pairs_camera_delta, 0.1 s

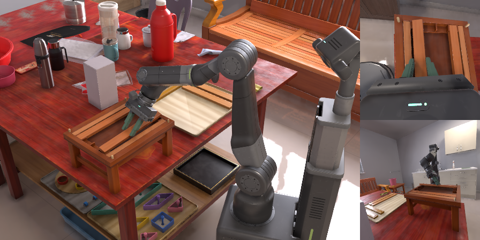R -192 37 1716, -50 83 24, -74 -55 39, 31. Base. Camera 1201, -1 -82 -57

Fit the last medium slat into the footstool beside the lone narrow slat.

position x=-2 y=+3 z=-1 rotation rx=-0.7 ry=-0.5 rz=+0.7 grip=-11 | base forward=+0 left=+0 turn_left=+0.0
